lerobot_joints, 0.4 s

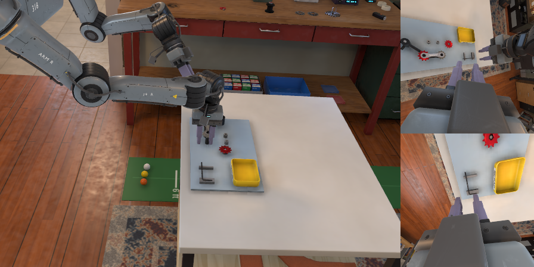R joints 37 -11 -17 50 -36 -87 -42, 569 -8 161, 0 0 -100, 99 15 0, 29. L joints 4 21 -6 114 -64 -48 85, 499 148 279, 56 -42 -71, -16 -90 40, 26. Torso joints 627. Base. Camera 623 -1109 984, -5 81 -59, 99 12 7
{"right_j1.pos": 36.7, "right_j2.pos": -11.3, "right_j3.pos": -17.1, "right_j4.pos": 49.7, "right_j5.pos": -36.0, "right_j6.pos": -87.3, "right_j7.pos": -42.1, "right_grip.pos": 30, "left_j1.pos": 4.1, "left_j2.pos": 21.1, "left_j3.pos": -5.8, "left_j4.pos": 114.3, "left_j5.pos": -64.1, "left_j6.pos": -47.6, "left_j7.pos": 84.7, "left_grip.pos": 27, "t1.pos": 626.7, "forward.pos": 0.0, "left.pos": 0.0, "turn_left.pos": 0.0}

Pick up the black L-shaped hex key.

{"right_j1.pos": 36.7, "right_j2.pos": -11.4, "right_j3.pos": -16.9, "right_j4.pos": 49.9, "right_j5.pos": -36.0, "right_j6.pos": -87.6, "right_j7.pos": -42.2, "right_grip.pos": 30, "left_j1.pos": 4.3, "left_j2.pos": 21.1, "left_j3.pos": -5.7, "left_j4.pos": 114.5, "left_j5.pos": -64.7, "left_j6.pos": -47.6, "left_j7.pos": 85.3, "left_grip.pos": 27, "t1.pos": 584.7, "forward.pos": 0.0, "left.pos": 0.1, "turn_left.pos": 0.0}
